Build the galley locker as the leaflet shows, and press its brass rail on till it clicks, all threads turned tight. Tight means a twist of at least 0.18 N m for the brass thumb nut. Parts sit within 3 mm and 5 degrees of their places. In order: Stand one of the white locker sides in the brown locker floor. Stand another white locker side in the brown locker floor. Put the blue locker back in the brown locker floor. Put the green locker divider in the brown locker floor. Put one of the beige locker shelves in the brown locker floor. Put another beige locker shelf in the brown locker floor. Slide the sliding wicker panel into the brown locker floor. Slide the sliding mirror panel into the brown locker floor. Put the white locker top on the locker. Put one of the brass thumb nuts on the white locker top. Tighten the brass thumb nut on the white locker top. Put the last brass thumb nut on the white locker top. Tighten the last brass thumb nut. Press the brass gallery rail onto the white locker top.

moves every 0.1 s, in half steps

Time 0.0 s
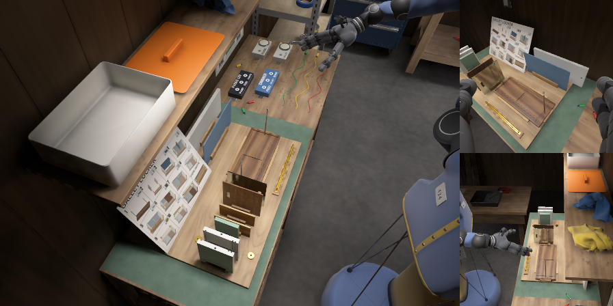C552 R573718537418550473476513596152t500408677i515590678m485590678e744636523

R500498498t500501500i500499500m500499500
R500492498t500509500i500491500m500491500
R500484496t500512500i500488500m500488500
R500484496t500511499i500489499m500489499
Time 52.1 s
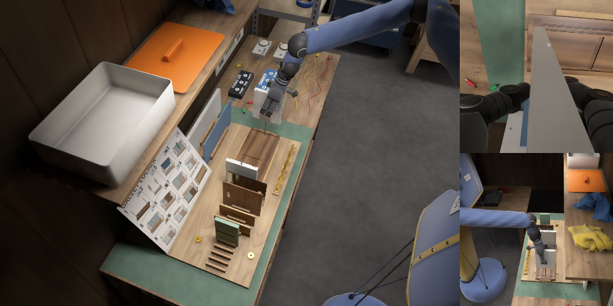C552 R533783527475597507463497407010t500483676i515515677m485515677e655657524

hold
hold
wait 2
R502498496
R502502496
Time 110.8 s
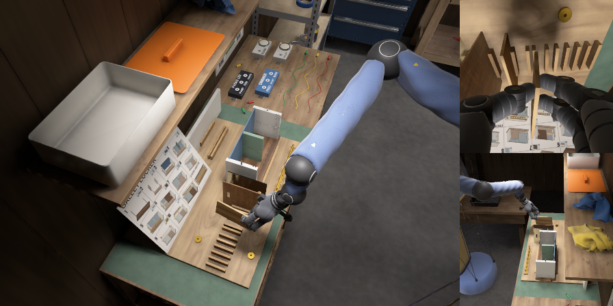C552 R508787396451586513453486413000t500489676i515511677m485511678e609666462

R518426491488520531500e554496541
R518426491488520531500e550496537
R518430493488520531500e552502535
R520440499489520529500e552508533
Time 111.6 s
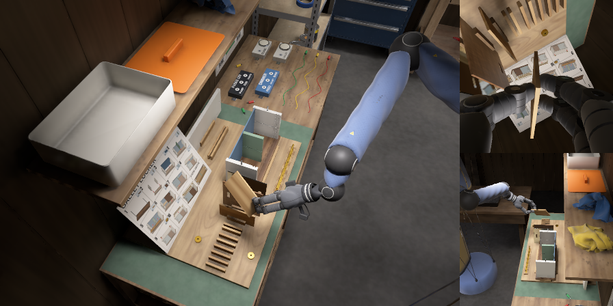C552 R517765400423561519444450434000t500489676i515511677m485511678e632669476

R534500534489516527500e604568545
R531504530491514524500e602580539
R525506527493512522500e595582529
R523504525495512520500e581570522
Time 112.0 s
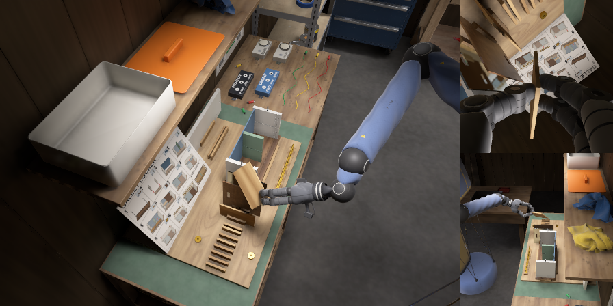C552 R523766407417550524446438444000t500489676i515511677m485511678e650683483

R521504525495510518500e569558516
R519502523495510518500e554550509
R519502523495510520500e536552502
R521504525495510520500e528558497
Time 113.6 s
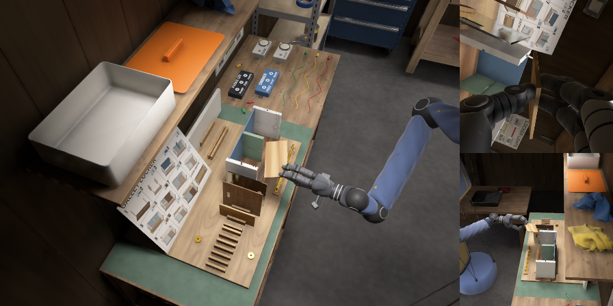C552 R543771434414509551476405478000t500489676i515511677m485511678e676736474

R517524517497512518500e554584461
R515528515495512518500e550580458
R513536515495512520500e547582450
R511550513495514522500e539588438
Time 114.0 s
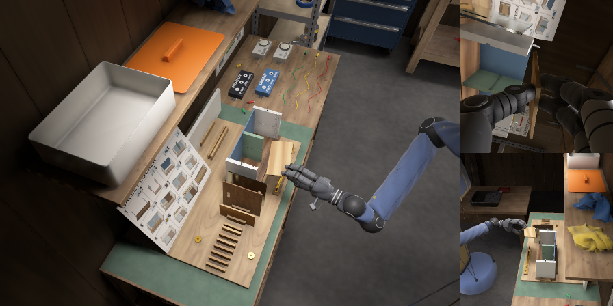C552 R545778438418501558487402483000t500489676i515511677m485511678e685753465

R510562508493514522500e534592430
R508574506493516522500e528596419
R504590502493516524500i500479490m500479489e525604403
R496588502493514522500e521598397
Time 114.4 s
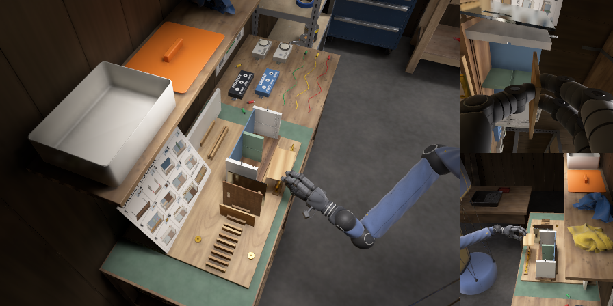C552 R547795440426492566502401490000t500489676i515511677m485511677e691773448

R486576505493512516500e517584405
R478554509e512560424
R474536507500502504500e509542444
R480516505500500502500e504522468
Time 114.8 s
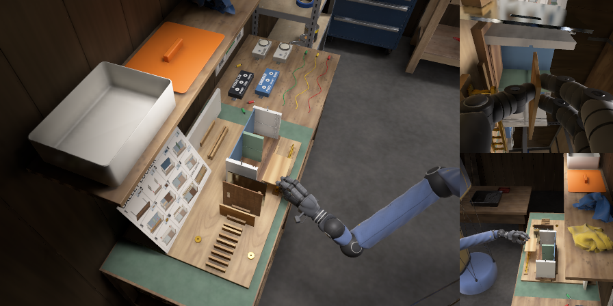C552 R542806442429489570507401491000t500489676i515511677m485511677e694787432

R490504499e503508488
R496496498
hold
hold
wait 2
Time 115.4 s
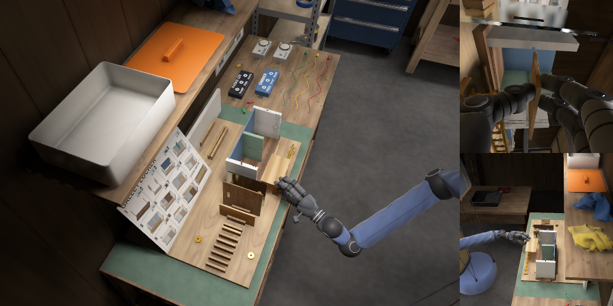C552 R541806443429489570507401492000t500489676i515511677m485511677e694788430

hold
R498496496
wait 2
R500498498
R496498502500500498500e504502498
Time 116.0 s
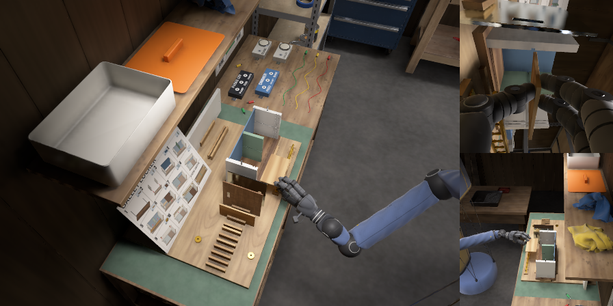C552 R541806442429489570507401492000t500489676i515511677m485511677e694788430

R492498504500500496500e506506492
R492498504e508508490
R494498502500500498500e508506490
Re508504494
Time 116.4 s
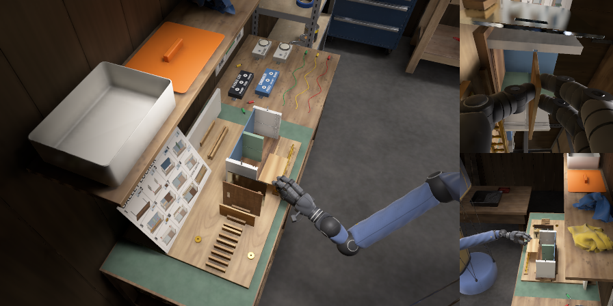C552 R539806444429491570505400492000t500489676i515511677m485511677e695790427

R500496500
R500496498
hold
hold
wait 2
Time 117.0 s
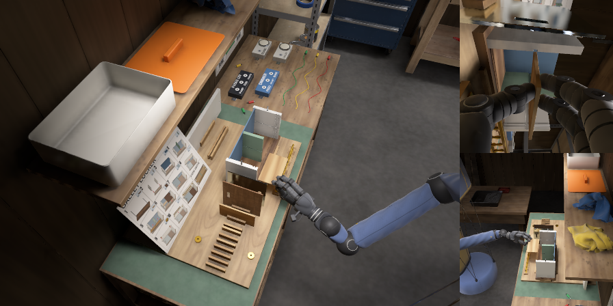C552 R539806444429491570505400492000t500489676i515511677m485511677e695790427

R498496496e508504492
R496496498500498500500e513510485
Rt500523488m500479490e513512483
R500498498500500500500
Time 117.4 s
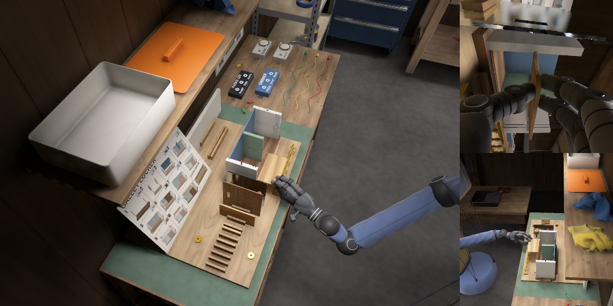C552 R538806444428491569505400493000t500489676i515511677m485511677e697792424

R498496500
hold
R498496500
R496498498
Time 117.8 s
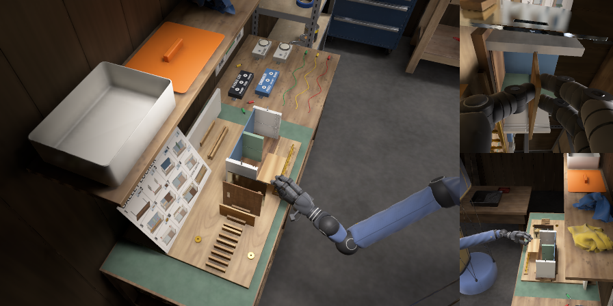C552 R538806444428492569505400493000t500489676i515511677m485511677e697792424

R494496500
R492496500
R490496501
R490498499
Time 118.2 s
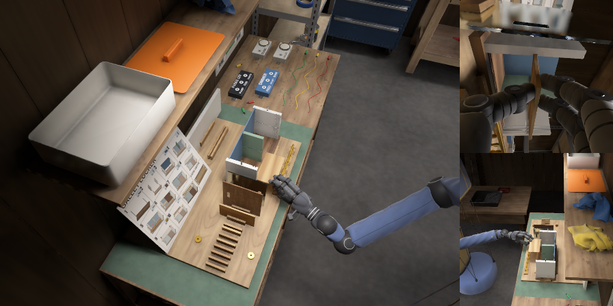C552 R536806445429491569505400493000t500489676i515511677m485511677e695792423

R490496499
R490496499
R490496501
R490498501
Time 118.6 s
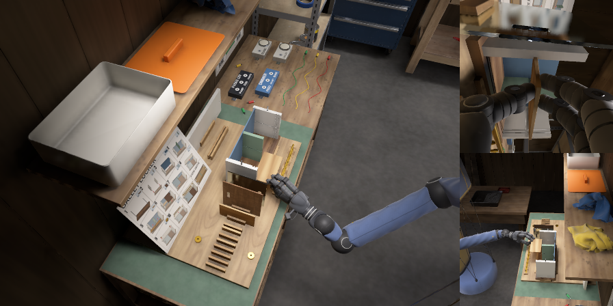C552 R533806446428491569505400493000t500489676i515511677m485511677e693793423

R492498502
R492496502
R494496500
R494496500
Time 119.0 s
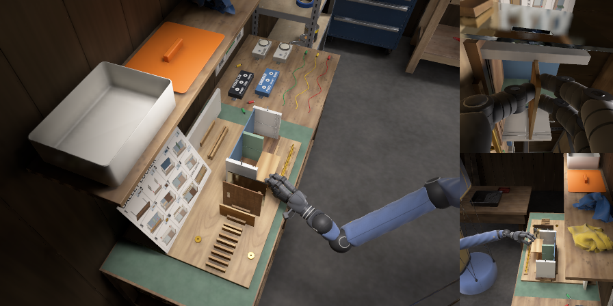C552 R532806446428491569505400493000t500489676i515511677m485511677e692793423

R496496500
hold
R498496498
R496496498
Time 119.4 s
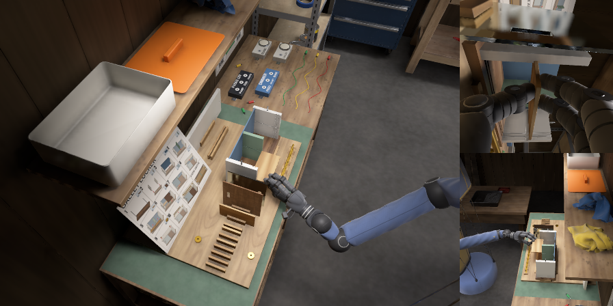C552 R531806447428491569505400493000t500489676i515511677m485511677e691793423

R496496500
R496496500i500478489
R494498500
R492498500
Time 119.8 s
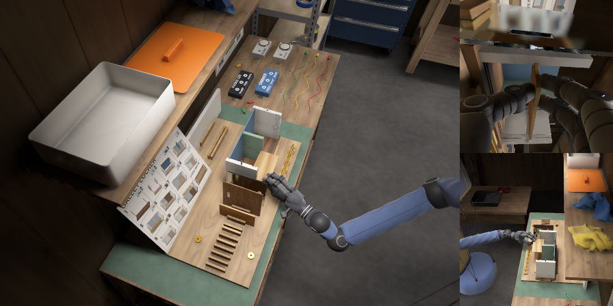C552 R529806447428491569505400493000t500489676i515511677m485511677e690793423

R492496500
R492496502
R492498502
R492498502
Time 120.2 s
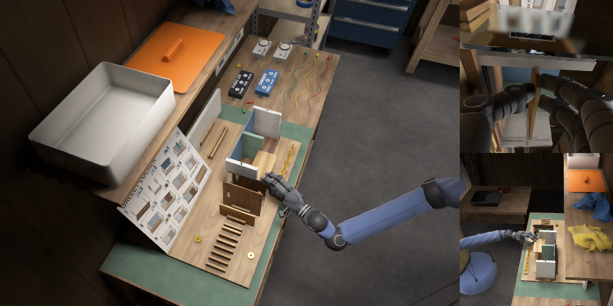C552 R527806448428491569505400493000t500489676i515511677m485511677e689793423

R490496499
R490496499
R494496500
hold
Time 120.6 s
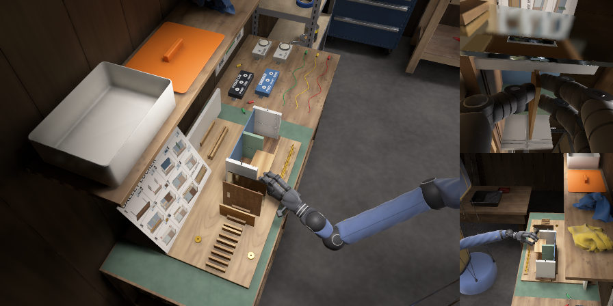C552 R526806449428491569505400493000t500489676i515511677m485511677e687793422

hold
Rt500522489i500479489m500480490
Rt500511496i500490496m500490496
Rt500499500i500500501m500500501
Rt500499500i500502500m500502500
Rt500498499i500503499m500503499
Rt500497499i500503499m500504499
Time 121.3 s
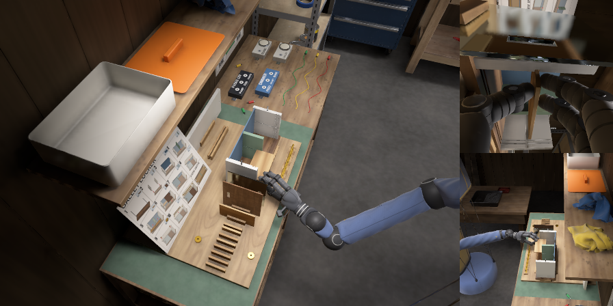C552 R526806449428491569505400493005t500486676i515513678m485513678e687793422

Rt500495500i500505500m500505500
Rt500495501
hold
hold
